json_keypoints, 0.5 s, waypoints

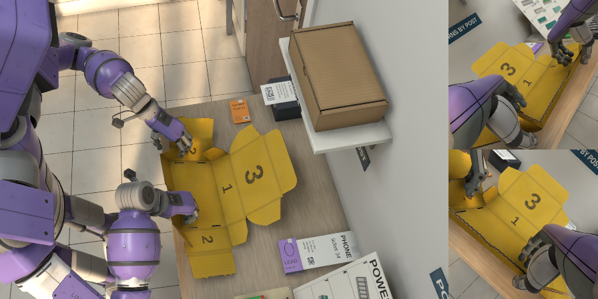R 329 -82 86, -11 -5 -99, 98 16 -12, 25, tips 15 26 125, 21 69 126, 4 63 126, -13 60 121. L 333 105 109, -6 -8 -99, -88 47 1, 50, tips 15 -14 125, 21 -79 126, 4 -79 125, -12 -80 122. Base. Camera 392 -522 1214, 7 47 -88, 98 -18 -2
{"right": {"points": [342.7, -75.7, 204.8, 307.0, -85.2, 88.4, 351.0, -78.0, 83.0], "thumb": [15.0, 25.7, 124.7], "index": [20.6, 68.6, 125.6], "middle": [4.2, 62.6, 125.5], "ring": [-13.0, 60.5, 121.4]}, "left": {"points": [339.9, 115.0, 228.3, 301.7, 121.5, 109.4, 363.6, 88.3, 108.5], "thumb": [15.2, -13.7, 124.8], "index": [21.0, -79.0, 125.6], "middle": [4.2, -79.0, 125.1], "ring": [-12.5, -79.9, 121.9]}, "base": [0.0, 0.0, 0.000]}

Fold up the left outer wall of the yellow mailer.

{"right": {"points": [391.8, -177.3, 198.9, 380.7, -198.3, 80.8, 397.7, -187.9, 79.1], "thumb": [19.9, 68.2, 105.6], "index": [20.6, 43.0, 117.1], "middle": [4.2, 50.1, 120.2], "ring": [-12.0, 58.2, 121.6]}, "left": {"points": [330.8, 86.5, 218.1, 289.4, 91.3, 100.2, 355.9, 68.6, 96.9], "thumb": [15.2, -13.6, 124.8], "middle": [4.2, -78.8, 125.1], "ring": [-12.5, -79.8, 121.9]}, "base": [0.2, 0.0, 0.000]}
